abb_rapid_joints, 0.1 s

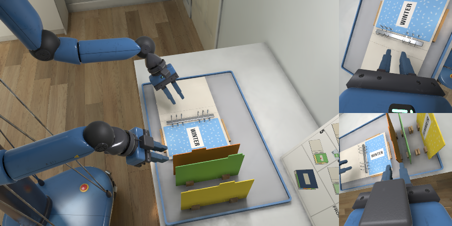R joints -21 -3 98 -2 -52 16, 543 -46 142, 65 22 -72, 15 -98 -16, 24. L joints 13 7 78 28 -61 88, 579 234 79, 50 -31 -81, -84 -39 -37, 26. Torso joints 830. Camera 602 -488 888, -5 63 -78, 100 4 -3
T_ROB_R: MoveAbsJ [-20.7,-2.8,98.4,-1.8,-51.9,16.0], vmax, fine, tool0;
T_ROB_R: g_MoveTo 23.5;
T_ROB_L: MoveAbsJ [12.8,7.4,78.4,28.2,-61.4,87.8], vmax, fine, tool0;
T_ROB_L: g_MoveTo 26.4;
Set_torso [830.3];

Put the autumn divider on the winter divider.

T_ROB_R: MoveAbsJ [-21.9,-1.8,99.6,-7.2,-54.4,11.5], vmax, fine, tool0;
T_ROB_L: MoveAbsJ [12.8,7.3,78.5,28.1,-61.4,87.8], vmax, fine, tool0;
